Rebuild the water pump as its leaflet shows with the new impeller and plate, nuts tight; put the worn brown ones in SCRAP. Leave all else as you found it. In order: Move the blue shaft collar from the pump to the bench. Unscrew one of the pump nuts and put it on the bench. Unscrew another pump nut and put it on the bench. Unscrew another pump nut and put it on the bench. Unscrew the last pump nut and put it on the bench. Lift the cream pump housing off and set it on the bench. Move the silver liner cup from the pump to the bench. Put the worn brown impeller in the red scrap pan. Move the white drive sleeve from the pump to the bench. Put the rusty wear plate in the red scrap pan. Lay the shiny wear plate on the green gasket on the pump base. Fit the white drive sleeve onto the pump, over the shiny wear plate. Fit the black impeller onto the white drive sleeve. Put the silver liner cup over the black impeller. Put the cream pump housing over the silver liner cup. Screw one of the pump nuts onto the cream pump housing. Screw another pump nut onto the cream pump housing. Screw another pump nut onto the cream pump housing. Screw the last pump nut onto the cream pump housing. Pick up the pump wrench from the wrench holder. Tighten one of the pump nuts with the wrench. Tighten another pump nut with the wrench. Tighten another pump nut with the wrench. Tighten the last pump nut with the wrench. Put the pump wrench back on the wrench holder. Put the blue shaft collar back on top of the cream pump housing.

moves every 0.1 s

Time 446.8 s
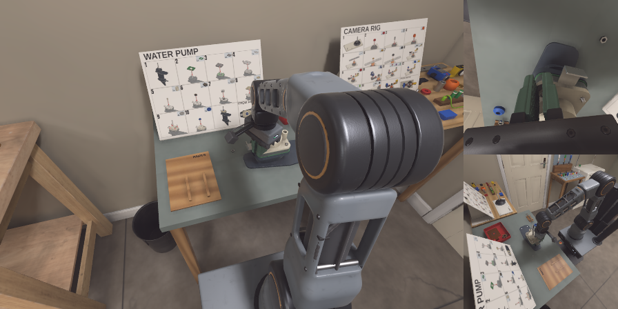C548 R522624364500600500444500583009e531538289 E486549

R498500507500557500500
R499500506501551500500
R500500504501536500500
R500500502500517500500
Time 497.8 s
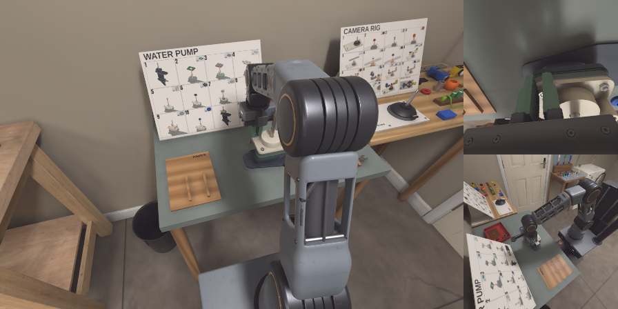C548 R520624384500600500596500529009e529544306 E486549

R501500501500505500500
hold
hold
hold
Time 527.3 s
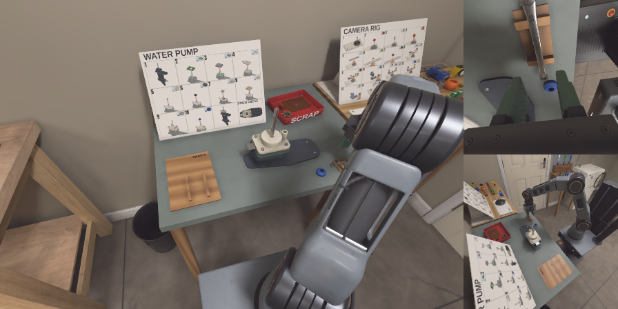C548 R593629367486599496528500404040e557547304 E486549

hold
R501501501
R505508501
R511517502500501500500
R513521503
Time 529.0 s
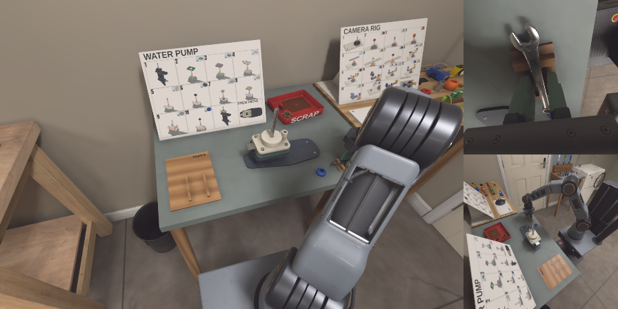C548 R598642368486599496526500403015e562553309 E486549

hold
hold
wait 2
R500494500
R499487501
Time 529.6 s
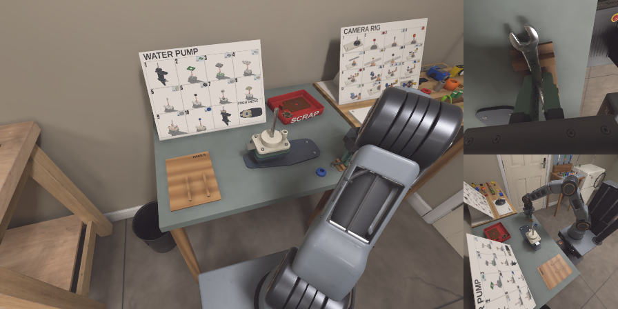C548 R598642368486599496526500403010e562552309 E486549

R496476503500498499500
R490470507501495499500
R478471515501490498500
R467477523502485497500
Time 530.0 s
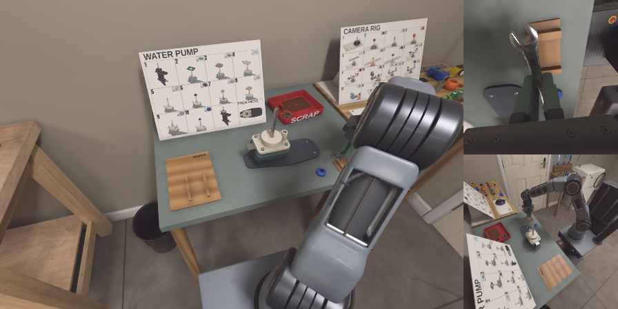C548 R593631371488599497533501406010e558549307 E486549

R459479529502481496500
R456479531503479495500
R453479533503478495500
R452481532503478496500
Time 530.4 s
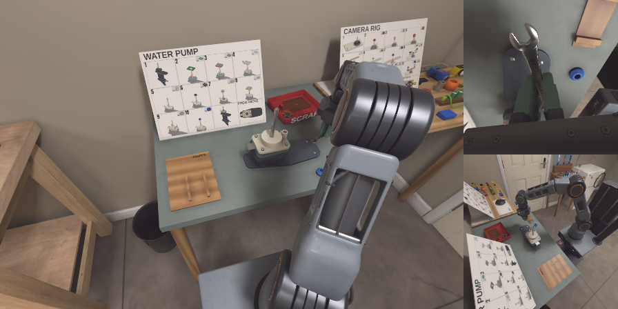C548 R575622384497600498559500419010e549548309 E486549

R450484531503478497500
R450487529504479497500
R455491524504482497500
R463496518503485498500
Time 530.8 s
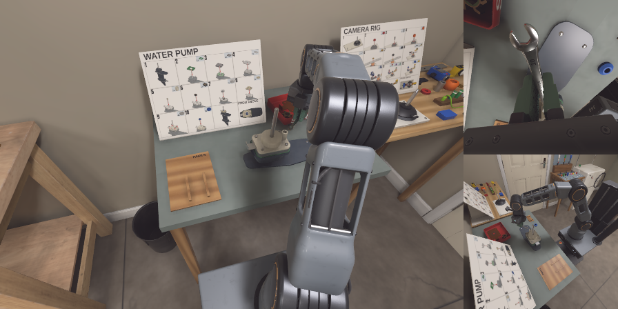C548 R555616395502600502580500440010e541549313 E486549

R475505509502490499500
R484512503501495499500
R493512499501498500500
R497508499
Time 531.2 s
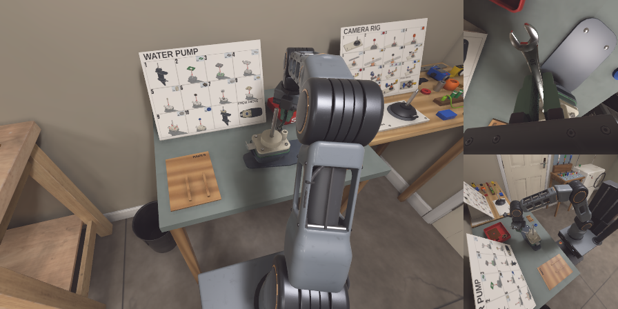C548 R547620398503600504586500449010e538550314 E486549

R500505500
R500504500
R501503501
R502501502
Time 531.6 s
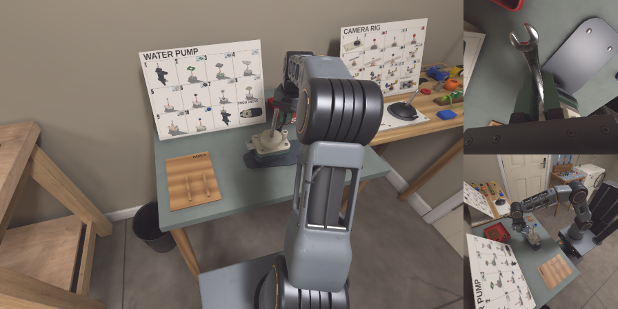C548 R547622398502600504586500449010e538550315 E486549

R502501503500500500500
R502502504498500501500
R502504504495500503500
R502506503492500505500
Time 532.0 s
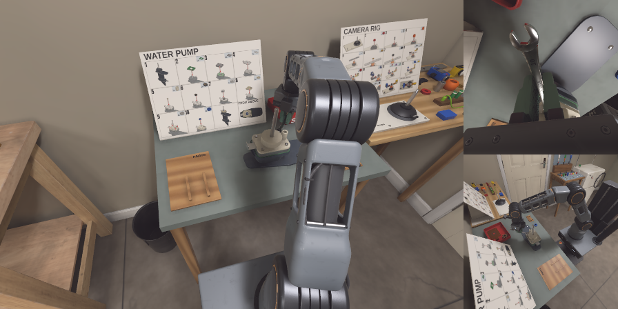C548 R548622398500600499586500449010e539552318 E486549

R502507502492501506500
R501507501493501505500
R501505501496500502500
hold
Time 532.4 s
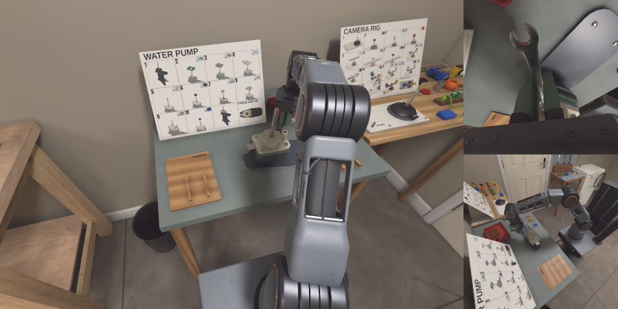C548 R547625398492599488586500449010e541557323 E486549

hold
hold
R506500497501513500500
R511500493501527500500
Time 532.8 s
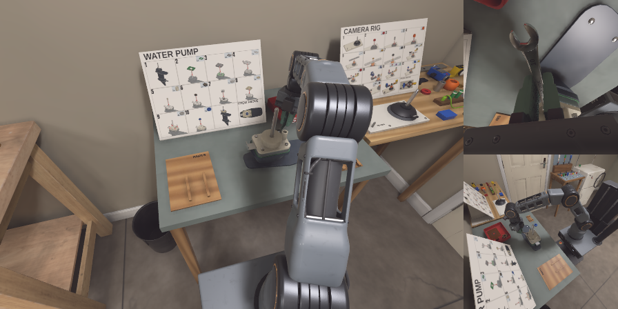C548 R549625397491599489579501439010e541556322 E486549

R513500490500533500500
R512500489499533499500
R510500487500533499500
R509500486500534499500
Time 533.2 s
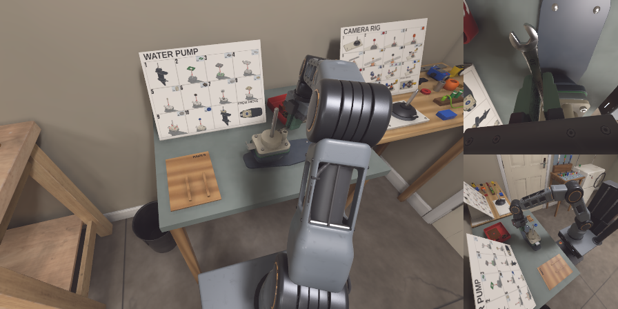C548 R553625392487599495543501410010e543552317 E486549

R507500485499534500500
R505500484499534500500
R503500484499534500500
R501500483499535500500
